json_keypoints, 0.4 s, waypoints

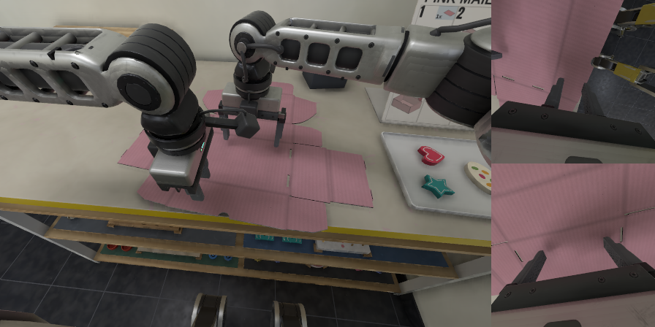R 468 24 35, 0 0 -100, -12 -99 0, 110. L 310 104 63, 9 -1 -100, -100 4 -9, 35. Base. Head 5 50. Camera 117 7 357, 64 6 -77, 9 -100 0
{"right": {"points": [468.6, 24.8, 154.9, 475.9, 88.9, 34.7, 460.7, -40.0, 35.1]}, "left": {"points": [299.5, 104.7, 182.3, 282.5, 105.0, 60.3, 337.4, 102.8, 65.1]}, "base": [0.0, 0.0, 0.000], "head": [0.088, 0.872]}

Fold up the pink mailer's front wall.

{"right": {"points": [491.8, 25.1, 154.9, 499.2, 89.3, 34.7, 484.1, -39.7, 35.0]}, "left": {"points": [299.3, 104.7, 182.2, 282.3, 105.0, 60.3, 337.3, 102.8, 65.1]}, "base": [-20.6, 0.0, 0.000], "head": [0.090, 0.870]}
